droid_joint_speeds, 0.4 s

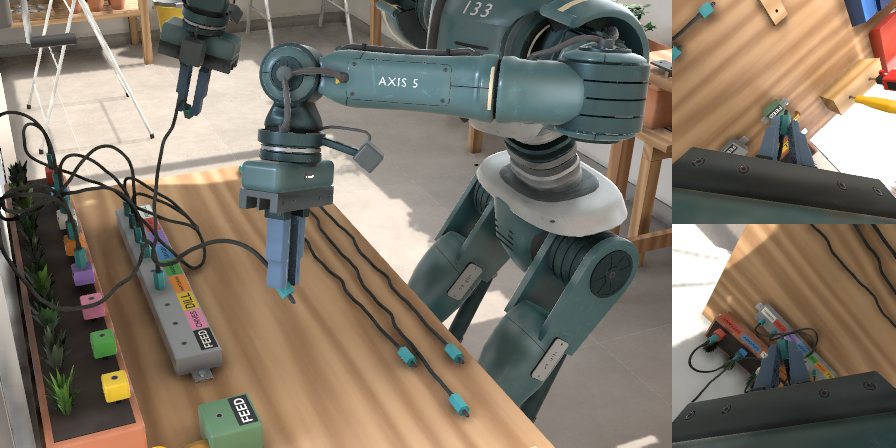R joints 116 31 -107 99 97 -84 6, 499 -137 225, 22 -10 -97, -82 52 -24, 14. L joints 113 56 -109 93 84 -90 -17, 522 374 211, 18 28 -94, 76 57 31, 14. Torso joints 359. Base. Camera 767 1131 688, -33 -82 -46, -93 37 0

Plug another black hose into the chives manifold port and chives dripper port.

[-0.11, -0.34, 0.14, -0.35, -0.12, 0.41, 0.49, 1.00, -0.06, -0.17, 0.19, -0.47, 0.11, 0.27, 0.21, 1.00, 0.000, 0.000, 0.000, 0.000]
